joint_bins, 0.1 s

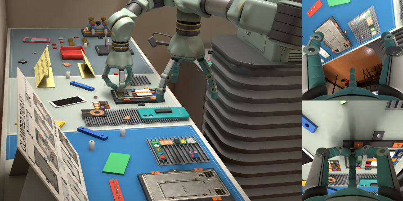R joints 81 45 -96 102 -128 94 60, 486 -234 23, 0 0 -100, -87 49 0, 11, tips 0 -13 132, 13 7 132, -12 6 133. L joints 113 55 -102 121 -110 109 -61, 409 262 221, 0 0 -100, 0 -100 0, 142, tips 0 82 147, 71 -41 147, -71 -41 147. Torso joints 365. Base. Camera 786 1410 696, -23 -89 -39, -97 22 6

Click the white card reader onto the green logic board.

128 128 128 128 128 128 128 0 128 126 129 131 129 130 125 129 130 128 128 128 128 128 128 128 255 128 128 128 128 128 128 128 128 128 128 128 128 128
